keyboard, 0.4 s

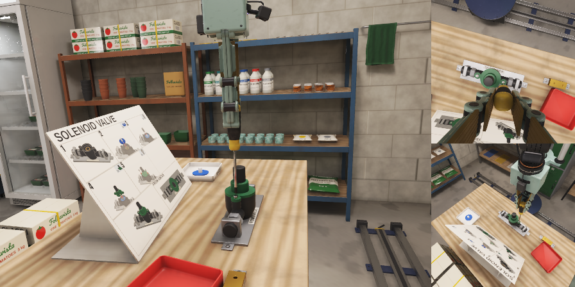R 29 99 673, 0 100 0, -15 0 -99, 31. Camera 362, -1 23 97, 100 6 0

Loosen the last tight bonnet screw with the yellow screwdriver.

> d1 r1 w1 i1 e34 x9
